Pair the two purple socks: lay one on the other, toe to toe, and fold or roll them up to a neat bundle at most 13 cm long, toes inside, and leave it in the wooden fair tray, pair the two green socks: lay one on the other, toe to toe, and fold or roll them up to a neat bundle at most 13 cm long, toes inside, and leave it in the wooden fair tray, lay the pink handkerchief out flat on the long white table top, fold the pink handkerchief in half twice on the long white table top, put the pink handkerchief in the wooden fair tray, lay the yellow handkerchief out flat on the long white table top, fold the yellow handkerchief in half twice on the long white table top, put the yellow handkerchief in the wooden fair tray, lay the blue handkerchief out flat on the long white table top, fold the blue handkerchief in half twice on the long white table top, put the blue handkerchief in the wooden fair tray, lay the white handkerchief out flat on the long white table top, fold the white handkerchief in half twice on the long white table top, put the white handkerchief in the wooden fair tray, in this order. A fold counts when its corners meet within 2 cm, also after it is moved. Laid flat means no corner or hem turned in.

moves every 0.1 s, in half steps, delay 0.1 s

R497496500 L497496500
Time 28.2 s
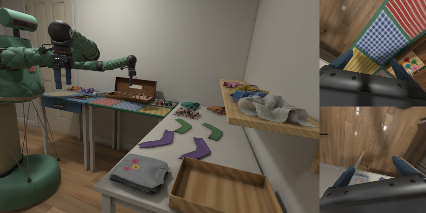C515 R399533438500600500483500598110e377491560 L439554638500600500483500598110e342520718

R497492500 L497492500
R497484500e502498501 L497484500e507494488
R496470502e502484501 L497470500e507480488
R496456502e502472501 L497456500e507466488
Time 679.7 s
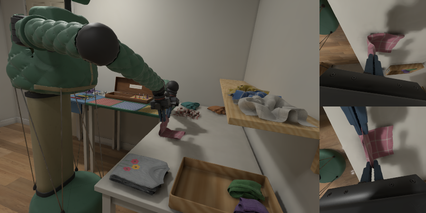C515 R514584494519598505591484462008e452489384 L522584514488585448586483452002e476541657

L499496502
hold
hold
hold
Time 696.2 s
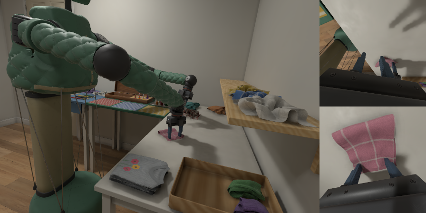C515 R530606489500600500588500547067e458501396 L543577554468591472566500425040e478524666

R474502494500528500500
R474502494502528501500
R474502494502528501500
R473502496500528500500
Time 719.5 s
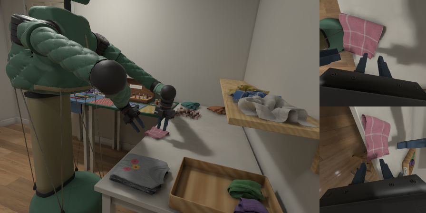C515 R480600495566568468561427470040e457514399 L512590486492600495580504440030e495548613

R492498509 L516464528484504497500
hold
R497498497 L497498497
hold
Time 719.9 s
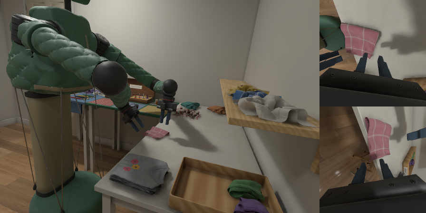C515 R479600496566568467561427470040e457514400 L514586490492599488579498439030e494546619

hold
hold
R499498502
L497498503
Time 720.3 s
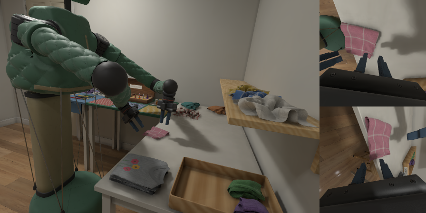C515 R479600496566568467561427470040e457514400 L514586490492599488579499439030e494546619

R497498500
hold
hold
hold
L478524511507502495508
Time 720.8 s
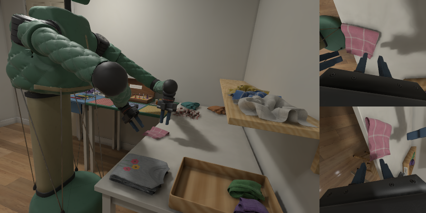C515 R479600496566568468561427470040e457514400 L514586490492599488579499439030e494546619

L460548524513502490516
L456556526517502488500
L469546519516502490500
L480540509
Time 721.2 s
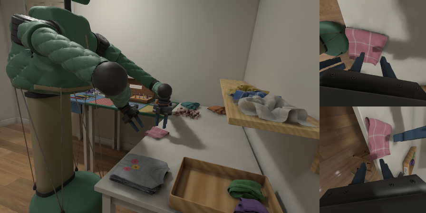C515 R479600496566568467561427470040e457515400 L508594494498600496578499438046e492549621

L489534504504500498500
L493526502e498506496
L494520501
hold
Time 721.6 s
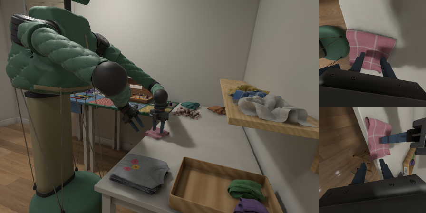C515 R479600496566568467561427470040e457515400 L505603496500600500578500437046e491551621

L497502497
hold
hold
hold
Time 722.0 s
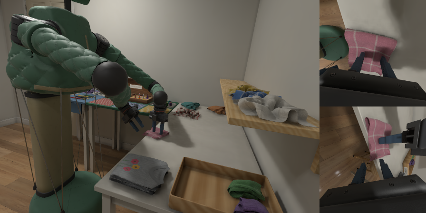C515 R479600496566568468561427470040e457515400 L505604496500600500578500437046e490551620

L497496500
hold
L498496499
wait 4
L496500499
hold
L498502499
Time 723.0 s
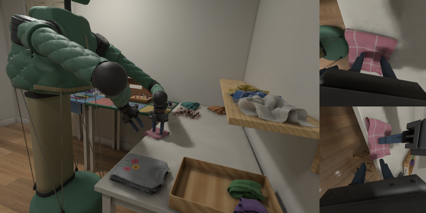C515 R479600496566568467561427470040e457515400 L505604496500600500578500437046e490551620

hold
L498502499
hold
L497502500
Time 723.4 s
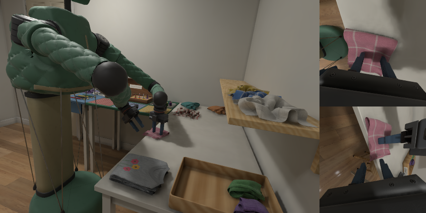C515 R479600496566568468561427470040e457515400 L505605495500600500578500437046e490551620

hold
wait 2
L498498499
L498500499
L497502497
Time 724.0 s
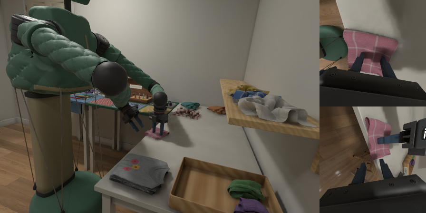C515 R479600496566568468561427470040e457515400 L505605496500600500578500437046e490552620

hold
L498500499
L497502500
hold
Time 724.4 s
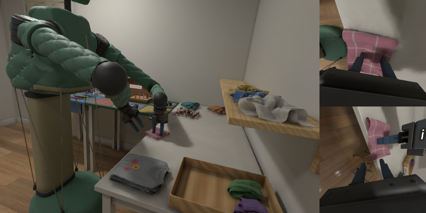C515 R479600496566568468561427470040e457515400 L505606495500600500578500437046e490552620

hold
hold
L499500502500498500500
L499500504500494500500
L498502506501490498500
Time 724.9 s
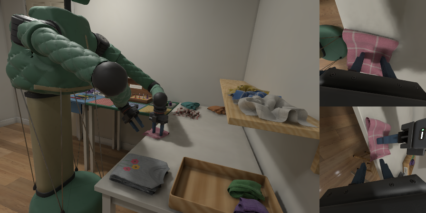C515 R479600496566568468561427470040e457515400 L505606496500600500579500438046e490552621

L497502507501488498500
L498500509500488500500
L498500509500488500500
L498502509500488500500
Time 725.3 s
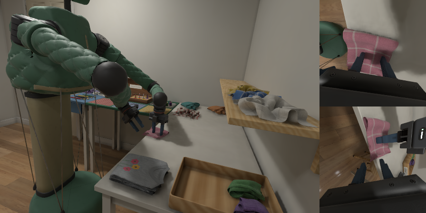C515 R479600496566568468561427470040e457515400 L505606497500600500584500446046e488553622

L497502507501488498500
L497502507501490498500
L497502507500490500500
L498500509500488500500
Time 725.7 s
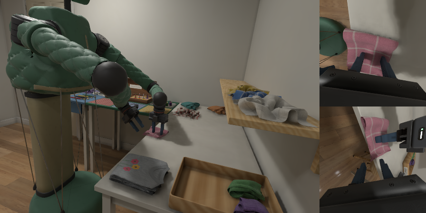C515 R479600496566568468561427470040e457515400 L505606499500600500588500452046e487553624

L498500509500488500500
L497502507500492500500
hold
L497502500501498498500
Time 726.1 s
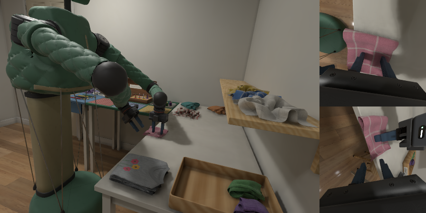C515 R479600496566568467561427470040e457515400 L505606500500600500590500457046e486554625

hold
hold
L497494500
L497486500
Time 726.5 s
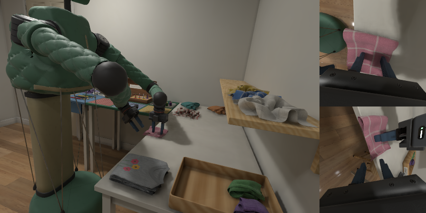C515 R479600496566568468561427470040e457515400 L505606500500600500591500458046e487554625

L496480499500500500500
L496476499
L499474502494506495500
L501474506485510490500
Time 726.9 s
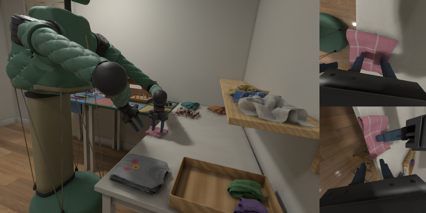C515 R479600496566568468561427470040e457515400 L505602500501600500591499458046e487553625

L496474515479512488500
L492474522479514488500
L493474528479514488500
L492474529479514488500
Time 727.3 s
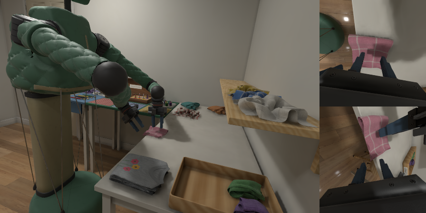C515 R479600497566568467561427470040e457515400 L504597505509598483585483450046e483550639

L489476532480512486500
L486480533482512488500
L486482530479514488500
L484488526479514488500
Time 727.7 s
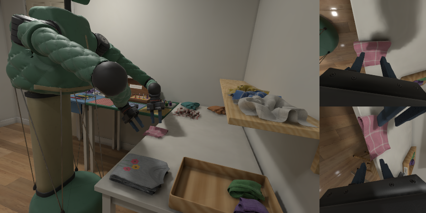C515 R479600496566568468561427470040e457514400 L502593512515593468578468445046e476545654

L481492523479514488500e464476561
L479496519479516488500e466476555
L476500517477516487500e463478555
L472504516479516485500
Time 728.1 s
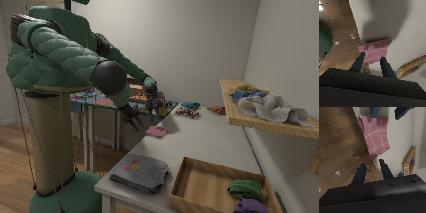C515 R479600496566568468561427470040e457514400 L499592516519585452568453444046e468540667

L473502517480516486500
L475504516479516488500
L476506511479516488500
R498498499501498498500 L478506508480516486500
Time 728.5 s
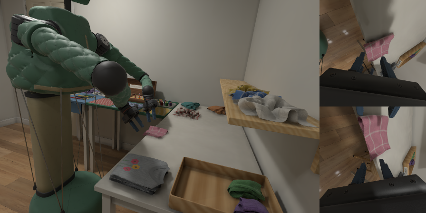C515 R479600496566568468561427470040e457514400 L494594520520575437556439445046e459537677

R502498501505492497500e499486492 L482508506483512489500
R505498507510484498503 L483512505488510493500
R508498509513480497500e512446494 L486514502492508494500
R511500512514480496504e540404524 L487516503492508494500
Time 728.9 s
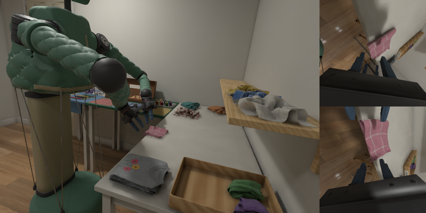C515 R480601498569568478562427471043e457509398 L491596521520567429547430447046e455535681

R514498514514482496500e562366563 L490516502493506497500
R513498516511482496500e572344599 L493516502493506497500
R509496508507488498500e552376585 L494510501495504496500
Re521442540 L494504501
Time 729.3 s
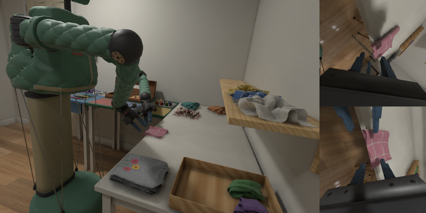C515 R484601501574567492563427473044e470482414 L490600522518563425543426448046e453535682

R498498496502500501500
hold
hold
R497498500
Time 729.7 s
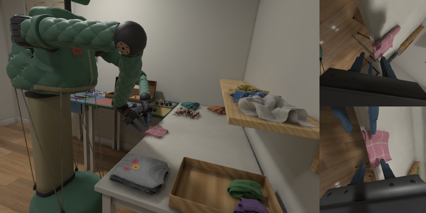C515 R484601500573568492564428473044e470480415 L489600521518563425543426448046e453536682

L499498502
L500500500
hold
hold
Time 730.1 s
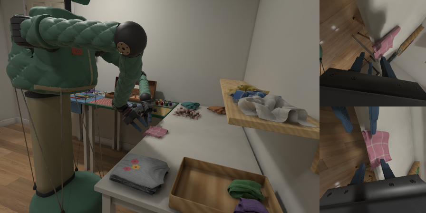C515 R484601500573568492564428473044e470480415 L490600521518563425543426448046e453536682

hold
R498508499e506498515 L497504495500502500503
R498518499500500500503e512494530 L498512493500502500506
R501522498e512492533 L499514492e506508492
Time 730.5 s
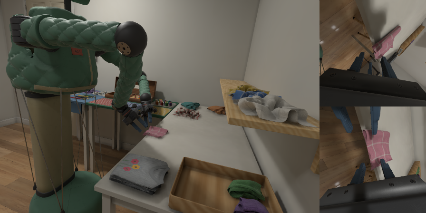C515 R484602500573568492564428473044e471480416 L490601521518563425543426448052e454536682

R503516497499500502500e508496522 L499512489e508510486
R511510493e504494511 L505506484
R518506491 L513506477
R528502487 L523502475
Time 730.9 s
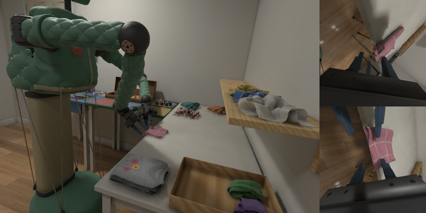C515 R486606499573568492564428473047e472478420 L492604518518563425543426448052e455539678

R535500485 L527500473498500499500
R530500488e498494496 L524500476
R522498492500500500486e500492503 L518500484500500500488
R508496496 L505496494
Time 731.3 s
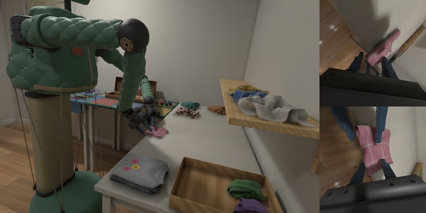C515 R493606497573568492564428473046e472476419 L497605513518563424542426448052e459541674

R497494500500500500475 L499494502500500500476
R490490502 L495490503
R494486501500500497490 L497486503500500497490
R492494501500500497490 L498492506
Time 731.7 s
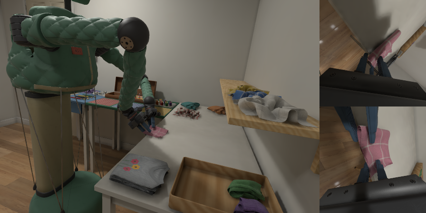C515 R492606498572569492565429473012e472476419 L496605514517563424543426448021e458541674

R494496501500500497496 L498494506500500497490
R492498501 L495498509
R490498502500500500495 L497496507500500497494
R490498502 L492502507498500499495
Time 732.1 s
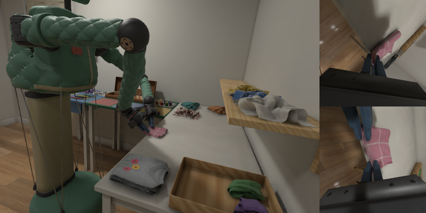C515 R491605498573568492564428473004e472476419 L495604515517563424542426448005e457540676

hold
L495502503
hold
L497502503503500500490
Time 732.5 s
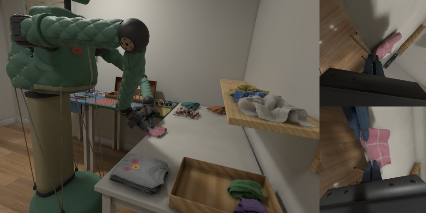C515 R490605498574567492563427474004e472477419 L495605516517562423542425449005e457540676

hold
L496504505
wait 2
R497496497e497502487 L499498502506498502500
R498488496e489504473 L500490500e518492494
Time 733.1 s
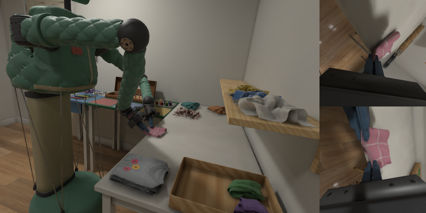C515 R491604498574567492563427474004e472477419 L495604515518562423542425449004e457540676

R502482494502500504500e484508459 L504482498507498503500
R508474491e486498460 L508474496
R514462489500502503500 L515464494506498502500
R523452488500502503500 L522458492506500502500
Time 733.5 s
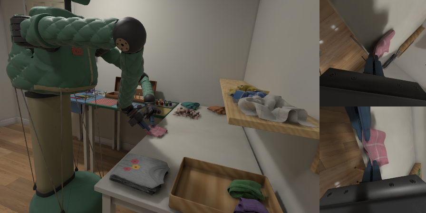C515 R493600497572569493565429473003e469475412 L497599514517564425544427447003e460538675

R533448485499502504500e478476454 L533450488507500503500
R542442480e473476445 L543444485507500503500
R546442475500502503500 L545444482507500503500
R544440474 L545444480506500505500
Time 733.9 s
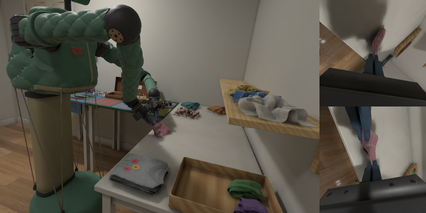C515 R500591495570571492567431473003e466471405 L505590512516567428545430445003e465535673

R540444473500500503500e471478451 L539448477506498505500
R532448470e465494441 L533450475
R528450459503500503500 L529452464504496501500
R526450452503500503500e458484440 L527452457506496502500
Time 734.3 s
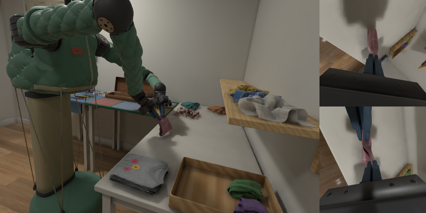C515 R508580489569572492568432473003e460464396 L513580506514569429548433444003e472532667

R524452445e450496429 L522456451e548502444
R522454438500498503500 L522456444507498501500
R519458435502498504500e450482441 L519460441
R520460431e440504428 L519464438504496501500
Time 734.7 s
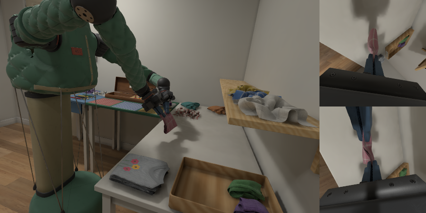C515 R514571477566575495571435472003e447459379 L519570493515572432549435442003e483533654

R518470430503500503500 L517472437506496502500
R518478430 L519480435
R520480431502500501500e449516449 L520486437504498501500
R518486430e447528447 L519490435
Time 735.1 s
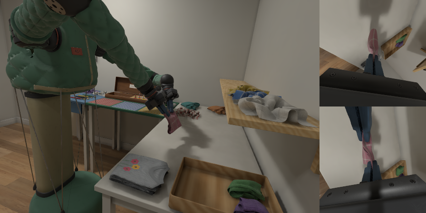C515 R518566463565576496572437472003e436460367 L523566480515573434551437442003e491536640

R517490424 L518492430
R516490420 L517492429
R515490417 L516492423e532508413
R515488414e444522458 L516492420e530506411
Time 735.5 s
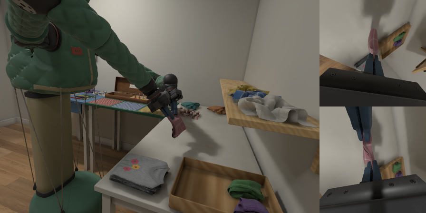C515 R522565450565576497572437472003e427462360 L527564467515573434552437442003e495538628

R515490412e444526458 L515494417e527506409
R512492409e451512465 L514494416e523506408
R513490410e459496475 L513494418e521504407
R512492412e457512473 L513494418e518502407
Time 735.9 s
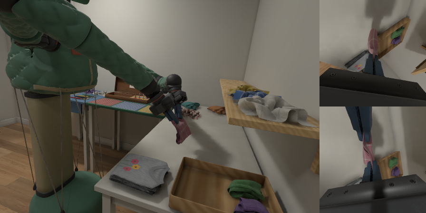C515 R526564429565576497572437472003e413463350 L530563446515574434552437442003e502539606

R513492410e453526472 L514496419
R513492410 L514496416
R513492413 L514496419
R514490416 L514494422e506490407
